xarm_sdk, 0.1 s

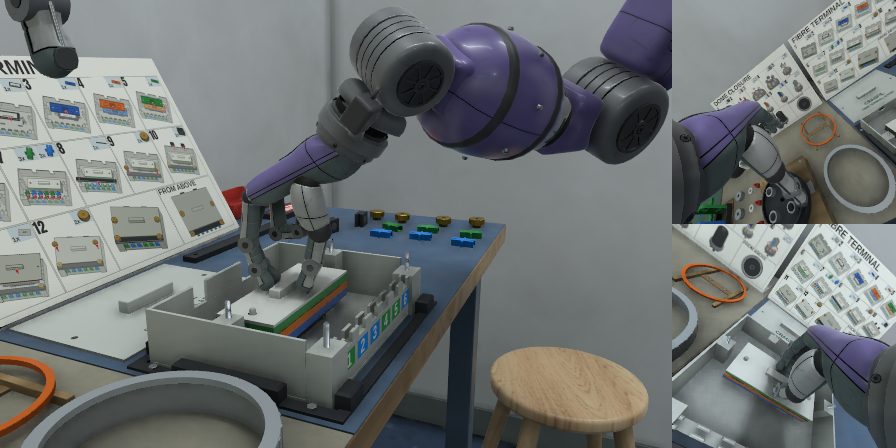R 423 61 57, 0 0 -100, 100 2 0, 22, tips 15 28 124, 24 64 125, 7 66 125, -10 40 64. L 411 353 255, 0 0 -100, -100 0 0, 96, tips 15 12 123, 21 -106 124, 4 -106 125, -13 -107 122. Base. Camera 153 520 245, 41 -87 -25, -90 -43 -1
right.set_servo_cartesian([423.2, 61.4, 56.6, 180.0, 0.0, 91.1])
right.set_gripper_position(193)
right.move_thumb(14.9, 28.1, 124.3)
right.move_index(23.5, 63.7, 125.2)
right.move_middle(6.6, 66.2, 125.2)
right.move_ring(-10.1, 40.4, 64.0)
left.set_servo_cartesian([411.4, 352.8, 255.0, 180.0, 0.1, -90.0])
left.set_gripper_position(850)
left.move_thumb(15.0, 12.0, 123.1)
left.move_index(21.1, -105.7, 124.2)
left.move_middle(3.9, -106.2, 125.3)
left.move_ring(-12.6, -106.9, 121.5)
base.move(0.0, 0.0, 0.0)

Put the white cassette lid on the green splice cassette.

right.set_servo_cartesian([423.2, 61.4, 58.1, 179.9, 0.0, 91.1])
right.set_gripper_position(204)
right.move_thumb(15.0, 27.5, 124.7)
right.move_index(23.6, 64.3, 125.3)
right.move_middle(6.6, 64.6, 125.2)
right.move_ring(-10.1, 40.2, 65.2)
left.set_servo_cartesian([411.5, 352.9, 255.0, 180.0, 0.1, -90.0])
base.move(-0.2, 0.1, 0.0)
